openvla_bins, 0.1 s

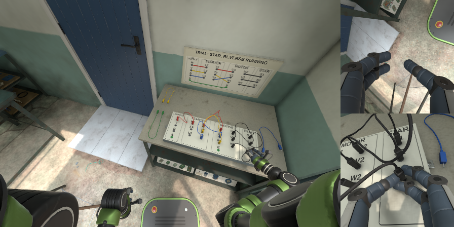R 505 234 843, 15 -28 95, 94 33 -5, 0, tips 0 -5 141, 12 14 148, -12 -2 140. L -221 448 734, -7 20 98, 16 97 -19, 21, tips 0 20 145, 12 -19 147, -12 -19 147. Base. Head 0 53. Camera 1661, 0 -61 -80

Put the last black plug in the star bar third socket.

128 128 128 128 128 128 0 128 128 128 128 128 128 128 128 128 128 128 128 128 128 128 43 128 128 128 128 128 128 128 128 128 128 128 128 128 128
